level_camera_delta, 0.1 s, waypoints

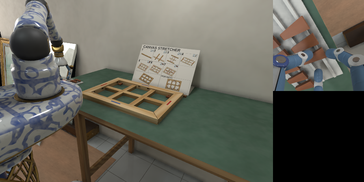R -512 369 1100, 2 100 -2, 3 2 100, 35, tips 0 -21 146, 21 12 147, -28 16 147. Base. Camera 404, 1 38 92, 100 -3 0

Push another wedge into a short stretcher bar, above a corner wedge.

R500508500501499500501t500500501i500500500m500500500 B500499500
